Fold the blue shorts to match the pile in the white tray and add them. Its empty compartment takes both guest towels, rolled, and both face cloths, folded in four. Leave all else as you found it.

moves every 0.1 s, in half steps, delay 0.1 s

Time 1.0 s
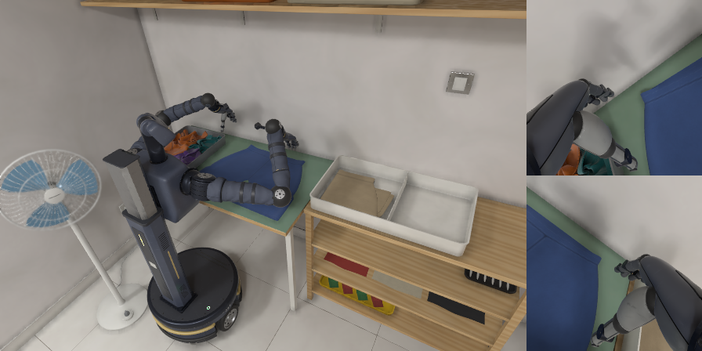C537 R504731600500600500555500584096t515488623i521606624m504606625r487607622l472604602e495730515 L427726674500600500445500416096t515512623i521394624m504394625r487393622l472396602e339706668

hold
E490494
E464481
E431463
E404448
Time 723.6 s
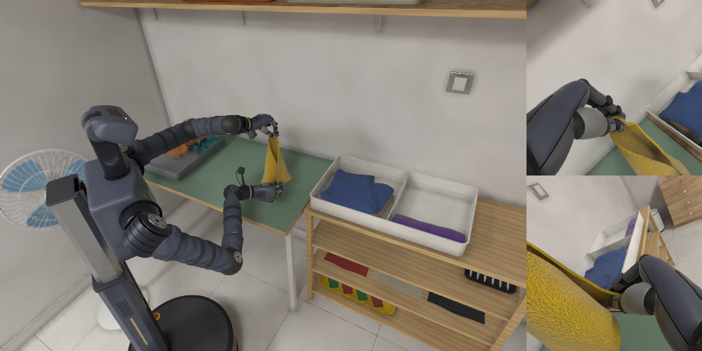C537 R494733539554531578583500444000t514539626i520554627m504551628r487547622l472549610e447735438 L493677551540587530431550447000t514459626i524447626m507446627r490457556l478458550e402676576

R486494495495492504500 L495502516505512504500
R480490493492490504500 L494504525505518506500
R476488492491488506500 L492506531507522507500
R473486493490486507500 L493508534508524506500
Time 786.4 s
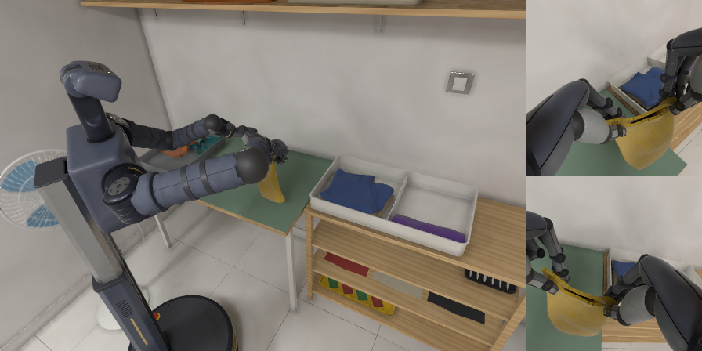C537 R491691528488592537576485563004t511528626i521547625m504547626r488547622l472549609e479622419 L475691546539591483425520437001t515467627i524451625m507450626r490457556l478458551e374689575

hold
hold
hold
hold
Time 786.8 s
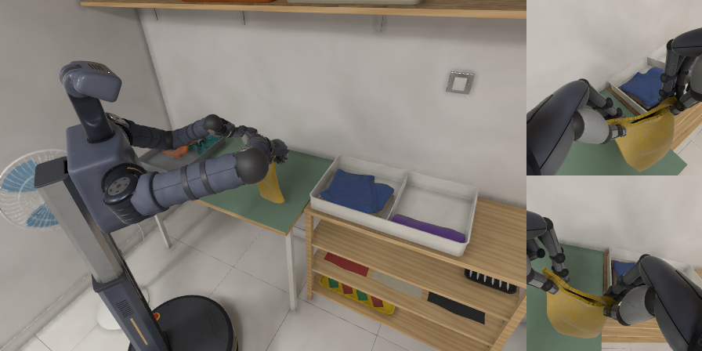C537 R491691528488592537576485563004t511528626i521547625m504547626r488547622l472549609e479622419 L475691546539591483425520437001t515467627i524451625m507450626r490457556l478458551e374689575

hold
hold
hold
hold
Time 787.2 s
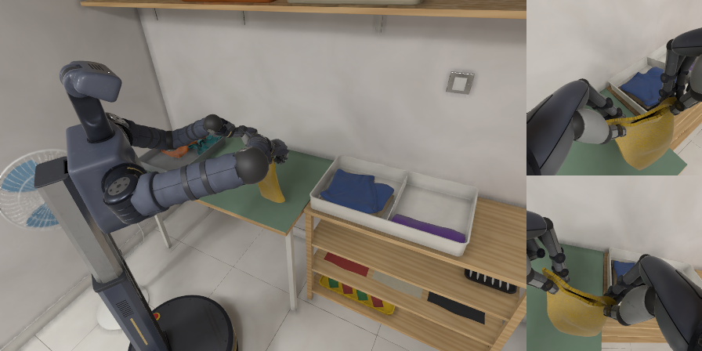C537 R491691528488592537576485563004t511528626i521547625m504547626r488547622l472549609e479622419 L475691546539591483425520437001t515467627i524451625m507450626r490457556l478458551e374689575

hold
hold
hold
hold
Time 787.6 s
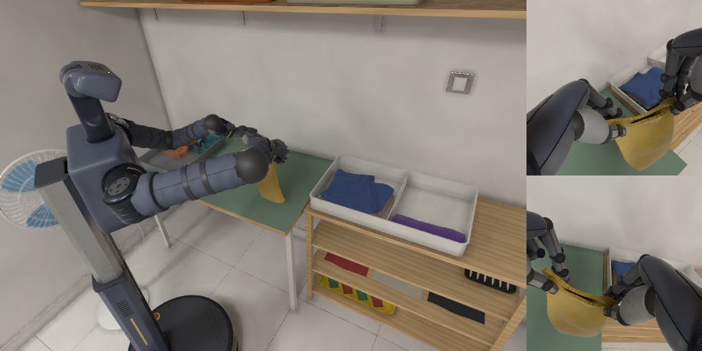C537 R491691528488592537576485563004t511528626i521547625m504547626r488547622l472549609e479622419 L475691546539591483425520437001t515467627i524451625m507450626r490457556l478458551e374689575

hold
hold
hold
hold
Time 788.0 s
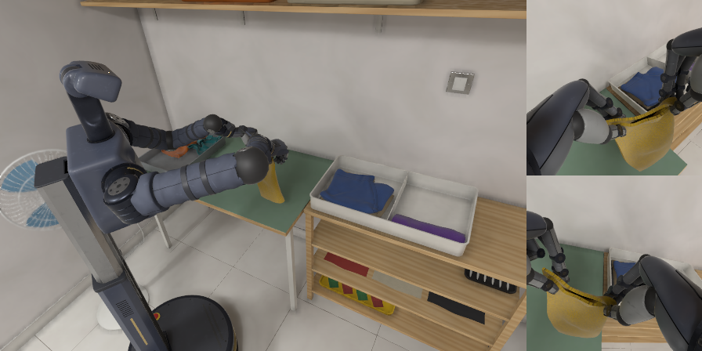C537 R491691528488592537576485563004t511528626i521547625m504547626r488547622l472549609e479622419 L475691546539591483425520437001t515467627i524451625m507450626r490457556l478458551e374689575

B500500497
B500500488
B500500476
R502500497 B500500464
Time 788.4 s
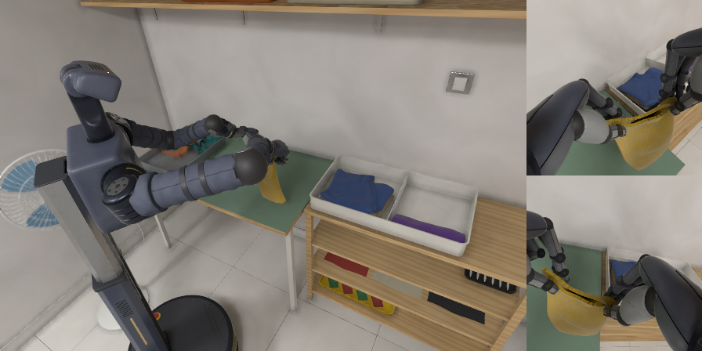C537 R492691526489592537577485562004t511528626i521547625m504547626r488547622l472549609e478622418 L477691543538591482423520439001t515467627i524451625m507450626r490457556l478458551e376689574

L502500494 B500500453
R502498494 B500500444
B500500437
R499498497 L501498498 B500500430
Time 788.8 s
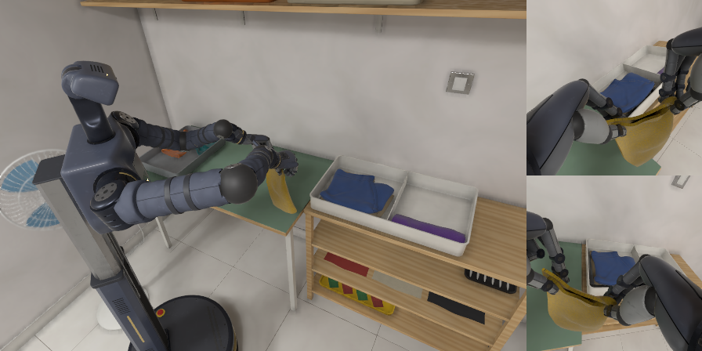C537 R502691501495592538587485547004t510528626i521547625m504548626r488547622l472549609e469621396 L490691521535591476414520453001t515467627i524451625m507450626r490457556l478458551e397689569

R499500497 B500500425
B500500423
L499500497 B500500423
L499500498500502500500 B500500423
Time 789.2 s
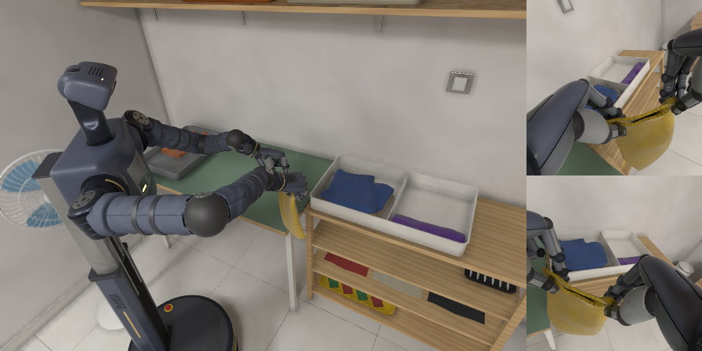C537 R508691466504592539595485526004t510528626i521547625m504548626r488547622l472549609e452622372 L501691488528591468406520474001t516467627i525450625m507450626r490457556l478458551e422689556

B500500426
L498498502 B500500431
B500500437
B500500445
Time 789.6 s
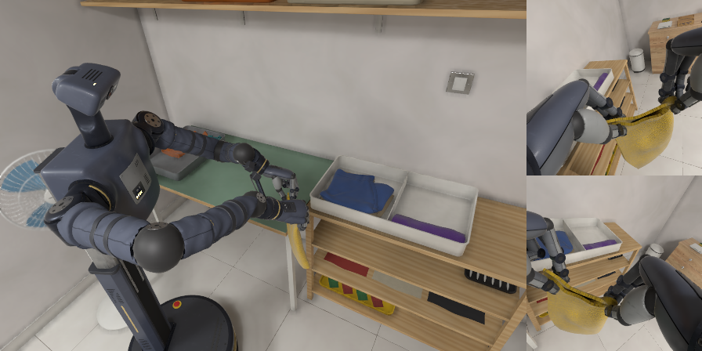C537 R507691437511592537599485508004t509529626i521547625m503548626r488547622l472549609e437622357 L504691460521591464402520493001t516467627i525450625m507451626r490457556l478458551e437689545

L500500504 B500500455
R500498504 B500500466
B500500477
B500500489
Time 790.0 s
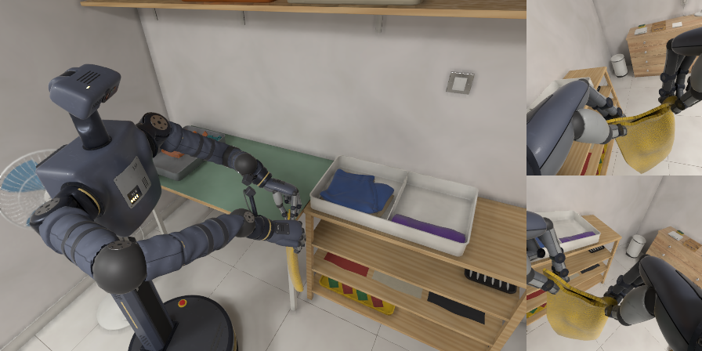C537 R503691418516592536599485495004t509529626i521547625m503548626r488547622l472549609e422622347 L503691442517591461402520505001t516467627i525450625m507451626r490457556l478458551e448689533

R500500504 L501500506500498500500 B502500497
B506500501
B512500501
B519500501
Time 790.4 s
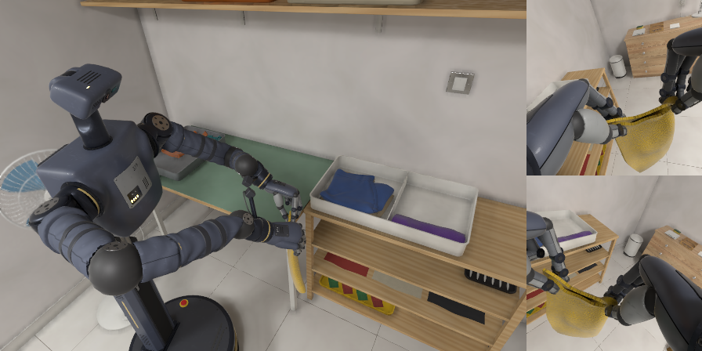C537 R505690417516592535599485494004t509529626i521547625m503548626r488547622l472549609e422622345 L505690441517591461402520505001t516467627i525450625m507451626r490457556l478458551e452689530

B525500500
B531500500
R504502500 B536500500
L502500500 B542500500
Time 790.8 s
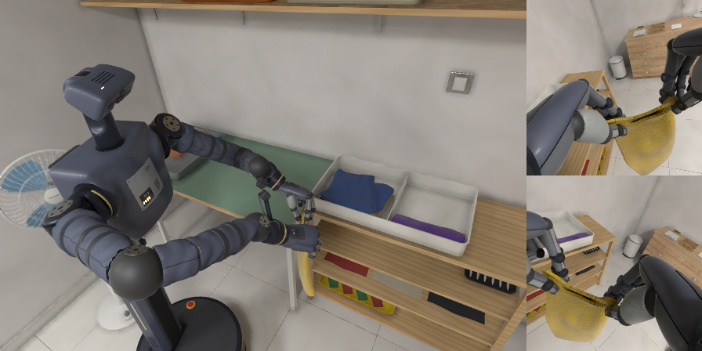C537 R516691414516592535599485494004t509529626i521547625m503548626r488547622l472549609e431622343 L516691437517591461402520505001t516467627i525450625m507451626r490457556l478458551e461689528

B546500500
B551500499
B555500499
B559500499
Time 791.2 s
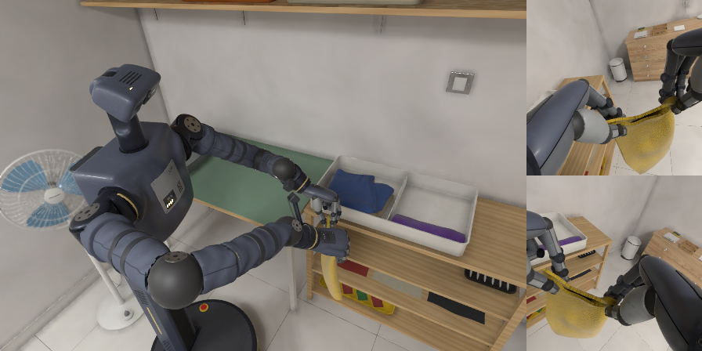C537 R539691407516592535599485494004t509529626i521547625m503548626r488547622l472549609e456622336 L539691431517591461402520506001t516467627i525450625m507451626r490457556l478458551e486689521

B562500500
B565500499
B567500499
B568500499
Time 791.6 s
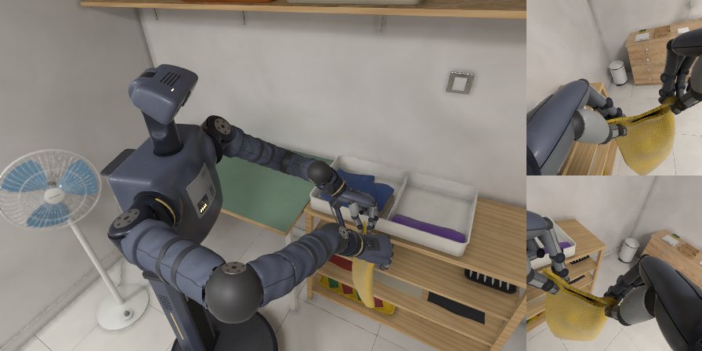C537 R562691400516592535599485494004t509529626i521547625m503548626r488547622l472549609e475622330 L562691424516591461402520506001t516467627i525450625m507451626r490457556l478458551e506689515

B570500499
B571500499
B571500499
B570500500
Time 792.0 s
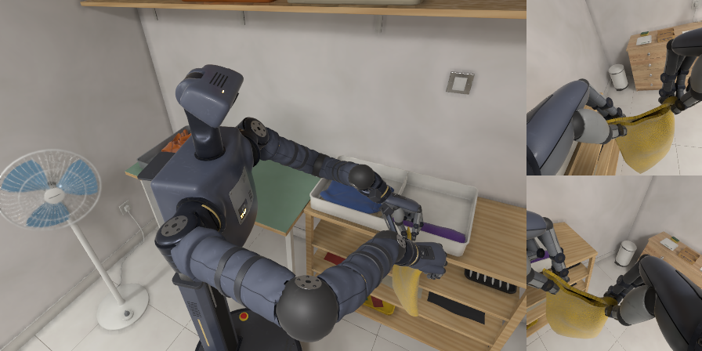C537 R595691390516592535599485494004t509529626i521547625m503548626r488547622l472549609e512622320 L595691414516591461402520506001t516467627i525450625m507451626r490457556l478458551e542689504

B570500500
B568500499
B566500499
B564500499
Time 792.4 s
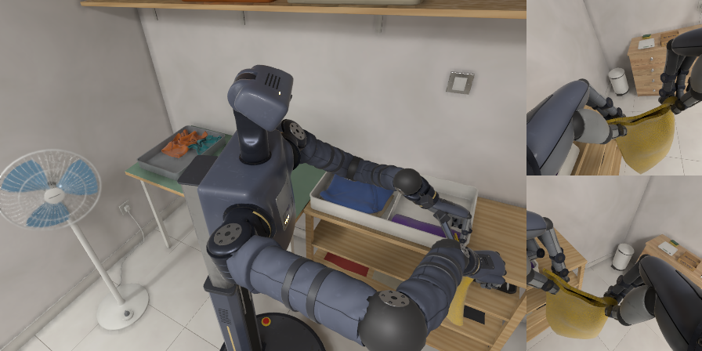C537 R620691383516592535599485494004t509529626i521547625m503548626r488547622l472549609e533622313 L621691406516591461402520506001t516467627i525450625m507451626r490457556l478458551e564689498

B561500499
B557500499
B553500500
B549500500
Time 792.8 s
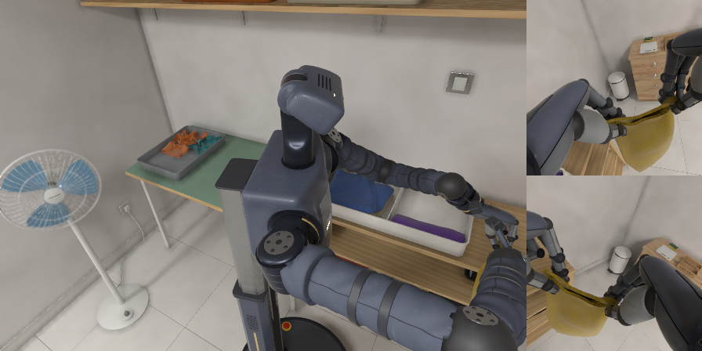C537 R648691374516592535599485493004t509529626i521547625m503548626r488547622l472549609e564622304 L648691398516591461402520506001t516467627i525450625m507451626r490457556l478458551e595689489

B544500500
B539500499
B534500499
B529500500
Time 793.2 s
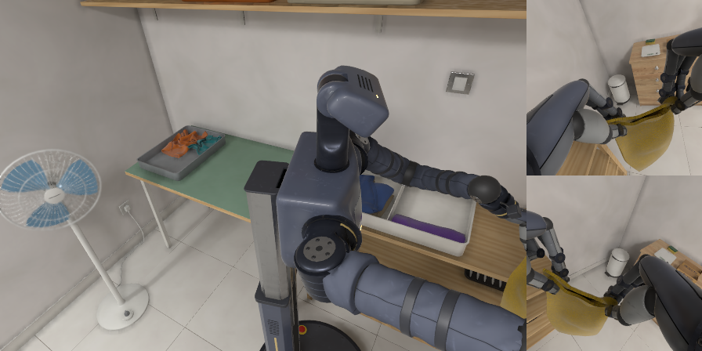C537 R663691370516592535599485493004t509529626i521547625m503548626r488547622l472549609e577622300 L664691394516591461402520507001t516467627i525450625m507451626r490457556l478458551e609689485

B523500500
B517500500
B510500500
B504500500
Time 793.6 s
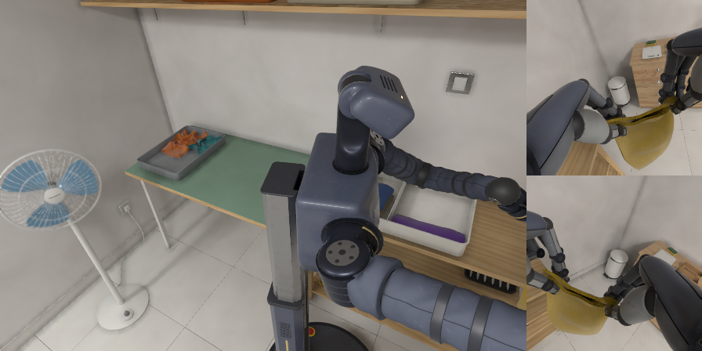C537 R672691367516592535599485493004t509529626i521547625m503548626r488547622l472549609e587622297 L672691391516591461402520507001t516467627i525450625m507451626r490457556l478458551e619689482

B502500504
B502500512
B504500522
B506500532
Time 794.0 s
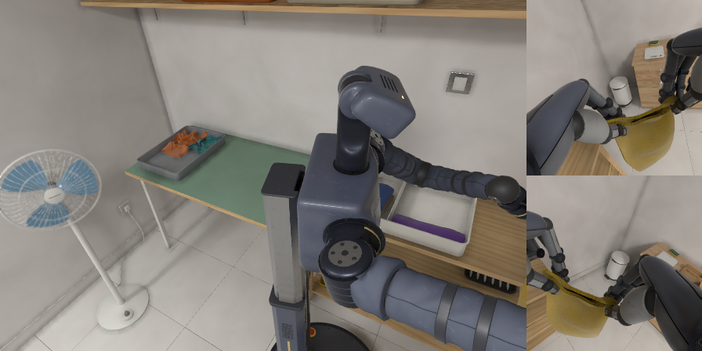C537 R674690371516592536599485496004t509529626i521547625m503548626r488547622l472549609e593622299 L673690395517591462402520503001t516467627i525450625m507451626r490457556l478458551e618689484

R504502504 L504502504 B508500540
B509500548
L498500504 B510500555
R498498502 B512501562
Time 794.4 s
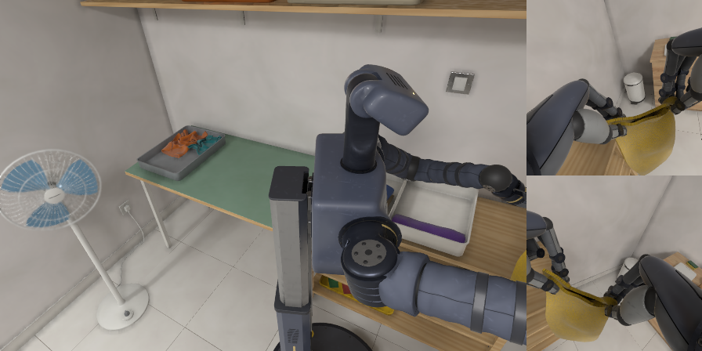C537 R682691392510592537598485510004t510529626i521547625m503548626r488547622l472549609e611622308 L678691415522591464403520490001t516467627i525450625m507451626r490457556l478458551e611689496

B513501568
R502500504 L502500502 B514501572
B515501576
B515501579
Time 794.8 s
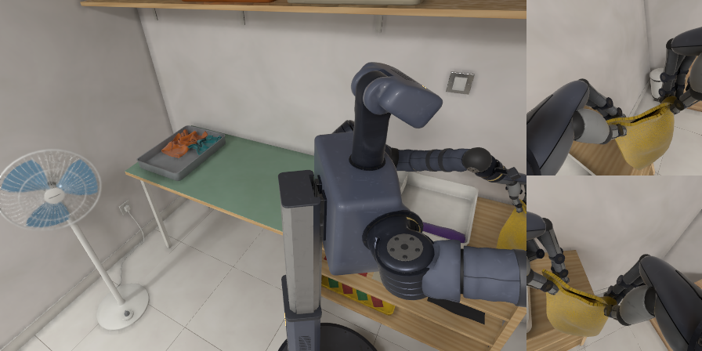C537 R687691420503592539595485528004t510528626i521547625m504548626r488547622l472549609e630622322 L679691443529591469406520472001t516467627i525450625m507450626r490457556l478458551e600689507

L498498501 B516501581
B516501582
B516501582
L499500502 B515501581
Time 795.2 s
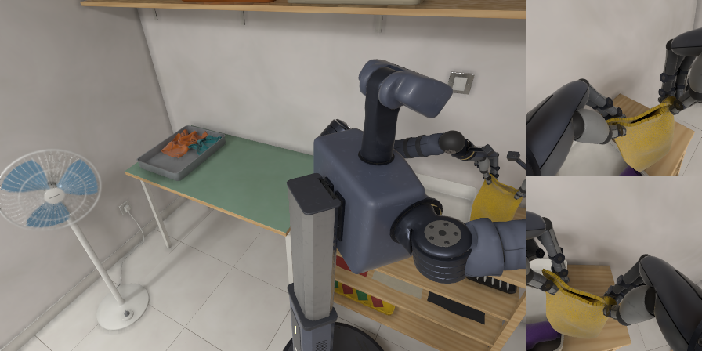C537 R686691463493592538583485553005t512528626i521547625m504547626r488547622l472549609e660622357 L672691482536591478417520447001t515467627i525450625m507450627r490457556l478458551e576689524

B515501578
B514501574
B514501569
L500500497 B513501564
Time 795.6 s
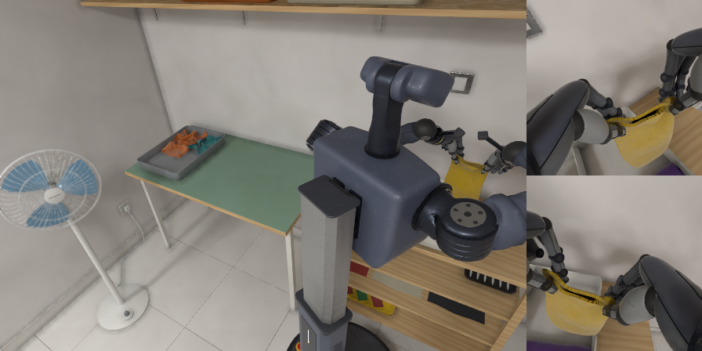C537 R677691493485592536571485569005t513528626i521547625m504547626r488547622l472549609e671622380 L659691509540591486430520432001t515466627i525450625m507450627r490457556l478458551e559689530

B511501557
B509501550
R499498496 B508501542
B507501533
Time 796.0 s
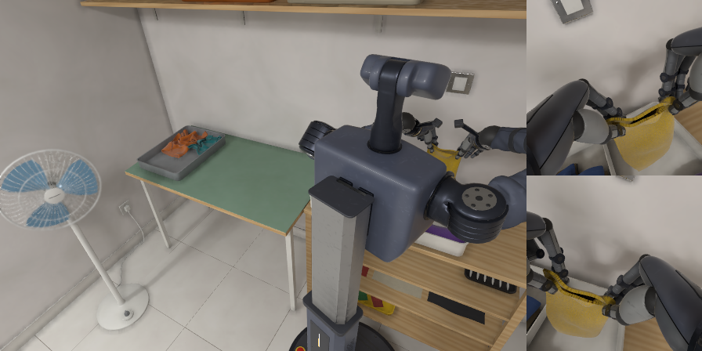C537 R665691516479592533559485580004t513528626i521547625m504547625r488547622l472549609e679622405 L646691529541591492442520421001t514466627i525450625m507449627r490457556l478458551e542689533

R502498496 L502498496 B505501524
B503500515
R502500496
hold
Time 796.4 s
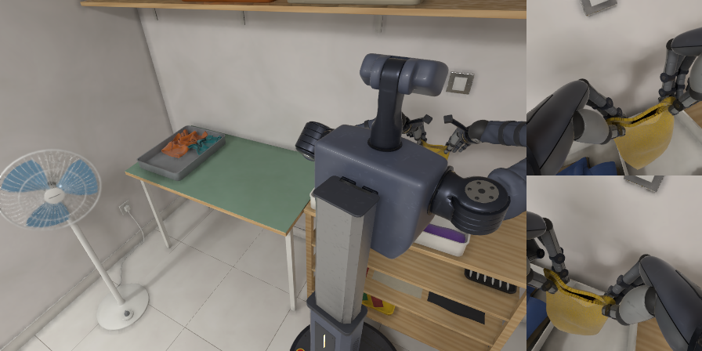C537 R660691524477592531554485583004t514528626i521547625m504547625r488547622l472549609e681622416 L640691536542591495447520418001t514466626i525450625m507449627r490457556l478458551e535689533

L500498497
hold
hold
hold
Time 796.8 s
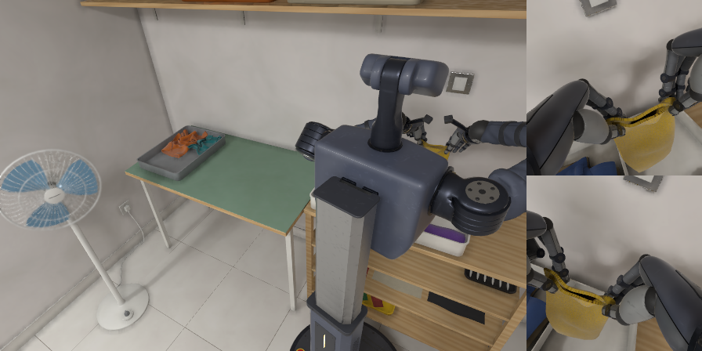C537 R660691523477592532554485583004t514528626i521547625m504547625r488547622l472549609e681622416 L640691535542591495447520418001t514466626i525450625m507449627r490457556l478458551e535689533

hold
hold
hold
E495510
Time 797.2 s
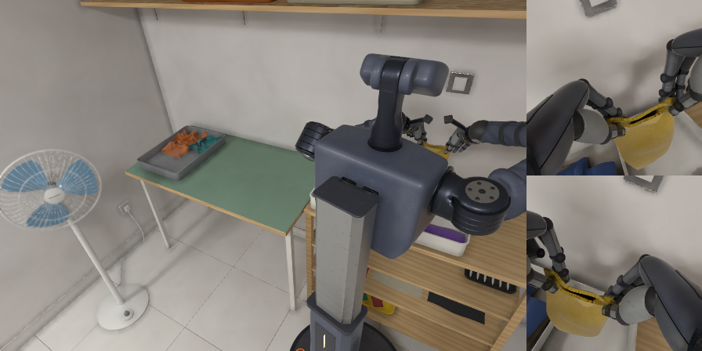C537 R660691523477592532554485583004t514528626i521547625m504547625r488547622l472549609e681622416 L640691535542591495447520418001t514466626i525450625m507449627r490457556l478458551e535689533

E486534
E475561
E470575
E473567
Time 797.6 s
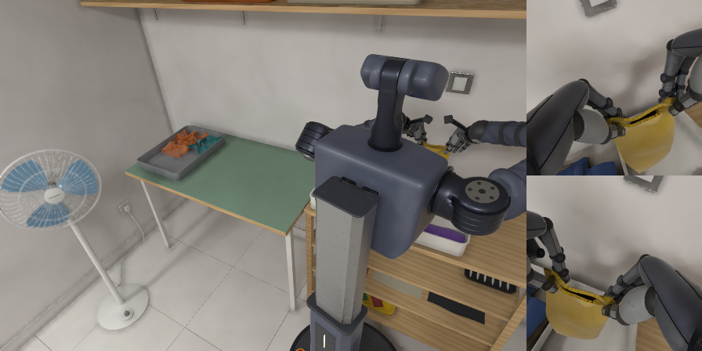C537 R660691524477592531554485583004t514528626i521547625m504547625r488547622l472549609e681622416 L640691535542591495447520418001t514466626i525450625m507449627r490457556l478458551e535689533

hold
hold
hold
hold
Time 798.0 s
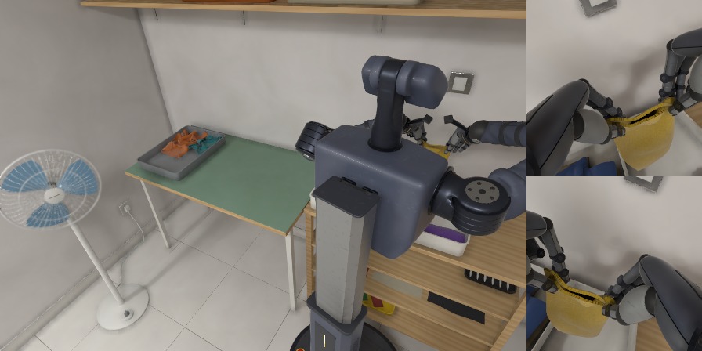C537 R660691524477592532554485583004t514528626i521547625m504547625r488547622l472549609e681622416 L640691535542591495447520418001t514466626i525450625m507449627r490457556l478458551e535689533

hold
hold
hold
hold
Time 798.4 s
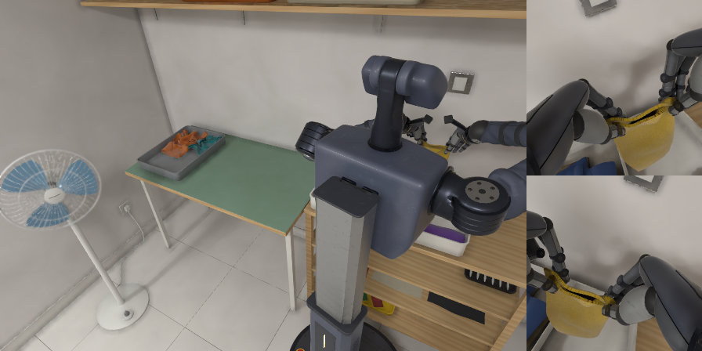C537 R660691524477592532554485583004t514528626i521547625m504547625r488547622l472549609e681622416 L640691535542591495447520418001t514466626i525450625m507449627r490457556l478458551e535689533

hold
hold
hold
hold
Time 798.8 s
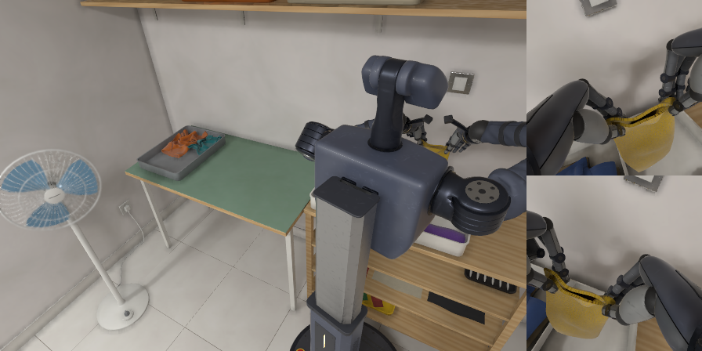C537 R660691524477592532554485583004t514528626i521547625m504547625r488547622l472549609e681622416 L640691535542591495447520418001t514466626i525450625m507449627r490457556l478458551e535689533

hold
hold
hold
hold
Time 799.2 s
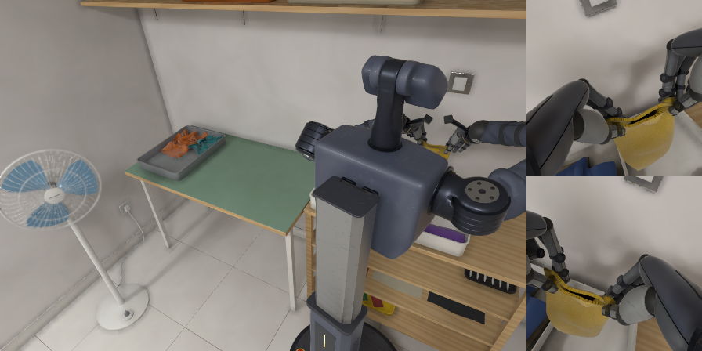C537 R660691524477592532554485583004t514528626i521547625m504547625r488547622l472549609e681622416 L640691535542591495447520418001t514466626i525450625m507449627r490457556l478458551e535689533

hold
hold
R508500500 L508500500
R518502499 L518502499
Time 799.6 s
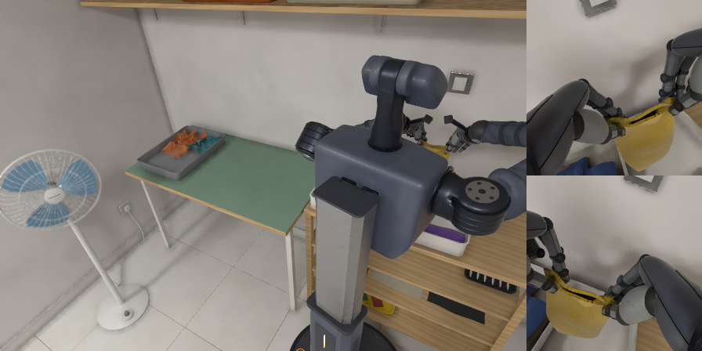C537 R661691524477592531554485583004t514528626i521547625m504547625r488547622l472549609e681622416 L640691535542591495447520418001t514466626i525450625m507449627r490457556l478458551e536689533

R530504499 L528504497
R535506499 L535506499
R538506499 L537506500
R538504499500498500500 L537504500500498500500
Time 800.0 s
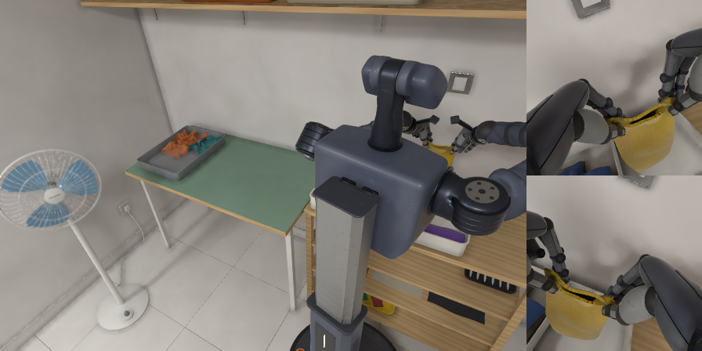C537 R668692523477592531554485583004t514528626i521547625m504547625r488547622l472549609e682622415 L647692535542591495447520418001t514466626i525450625m507449627r490457556l478458551e542689531

R537504500 L535504499
R535504499 L534504500
R528504500 L528504500
R521502499e496488504 L518504499
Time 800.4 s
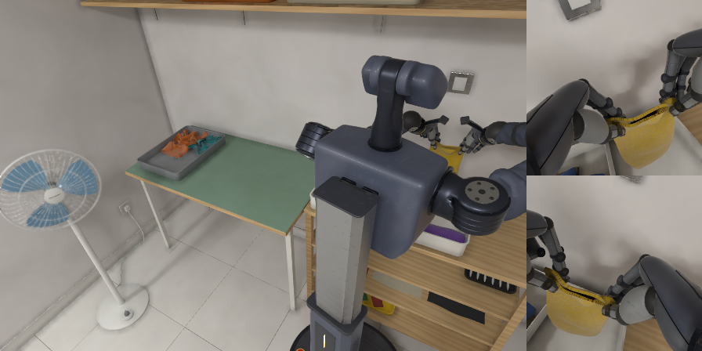C537 R675693523477592531553485584004t514528626i521547625m504547625r488547622l472549609e682621414 L654693535542591495448520417001t514466626i525450625m507449627r490457556l478458551e548689530

R508500500e496490504 L508502500
Re499496501
hold
hold
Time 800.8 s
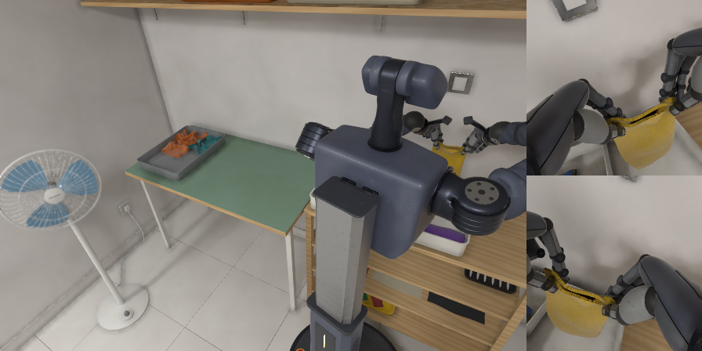C537 R676693523477592531553485584004t514528626i521547625m504547625r488547622l472549609e681620415 L656693535542591495448520417001t514466626i525450625m507449627r490457556l478458551e550688529

hold
hold
hold
hold
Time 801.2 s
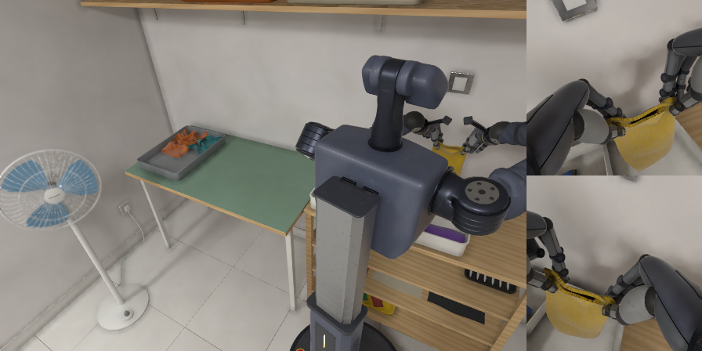C537 R677693523477592531553485584004t514528626i521547625m504547625r488547622l472549609e681620415 L656693535542591495448520417001t514466626i525450625m507449627r490457556l478458551e550689529

L499500499
R501508499e500508500 L499508499e500506503
R501522499e500524500 L500522500e500520503
R500538500e500538500 L500538500e501536501
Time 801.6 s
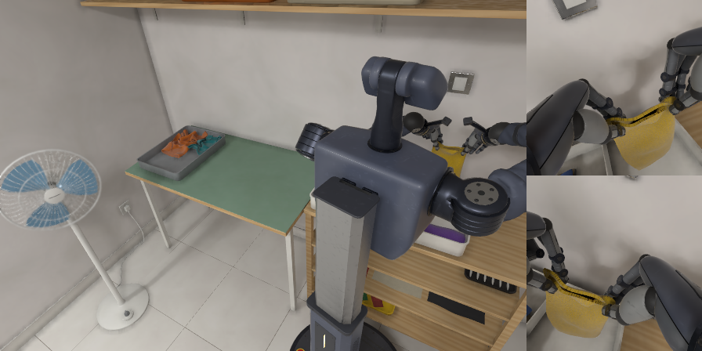C537 R677695523477592531553485584004t514528626i521547625m504547625r488547622l472549609e681622415 L656696535542591495448520417001t514466626i525450625m507449627r490457556l478458551e549691530

R500550500e501548501 L501548501e499546499
R500554500e501554501 L500554500e497548497
R500548500e503550500 L500550500e499546499
R499544499e500544500 L499544499e500544500
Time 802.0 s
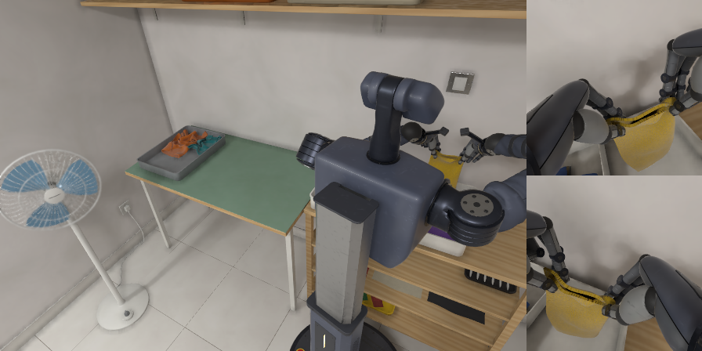C537 R677706523477592531553485584004t514528626i521547625m504547625r488547622l472549609e682630415 L656706535542591495448520417001t514466626i525450625m507449627r490457556l478458551e549698529

R499540499e500540500 L499540499e501542501
R500540500e500542500 L500542500e500542500
R500538500e500540500 L499540501e501540499
R500532500e497534500 L500532500e504536501
